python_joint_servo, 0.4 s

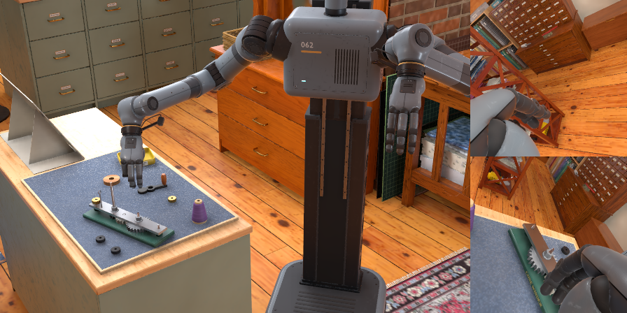R joints -34 39 33 110 73 -64 -40, 341 -555 111, 0 -1 -100, 96 27 0, 38, tips 17 20 123, 26 73 125, 6 74 125, -13 40 67. L joints 43 65 -19 129 59 -98 53, 560 216 436, 0 1 -100, -100 1 0, 96, tips 17 13 122, 29 -106 123, 6 -107 125, -18 -107 121. Torso joints 721. Base. Camera 1977 253 1094, -85 -26 -45, -27 96 -3
right.servo_j([-0.592, 0.678, 0.568, 1.923, 1.267, -1.111, -0.691])
right.gripper.move(0.038)
right.move_thumb(0.017, 0.020, 0.123)
right.move_index(0.026, 0.073, 0.125)
right.move_middle(0.006, 0.074, 0.125)
right.move_ring(-0.013, 0.040, 0.067)
left.servo_j([0.743, 1.128, -0.324, 2.252, 1.024, -1.707, 0.933])
left.gripper.move(0.096)
left.move_thumb(0.017, 0.013, 0.122)
left.move_index(0.029, -0.106, 0.123)
left.move_middle(0.006, -0.107, 0.125)
left.move_ring(-0.018, -0.107, 0.121)
torso.move(0.721)
base.move(0.000, 0.000, 0.000)

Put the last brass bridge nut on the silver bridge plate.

right.servo_j([-0.618, 0.711, 0.482, 1.886, 1.488, -1.264, -1.210])
right.move_index(0.026, 0.074, 0.125)
left.servo_j([0.742, 1.128, -0.324, 2.252, 1.023, -1.707, 0.933])
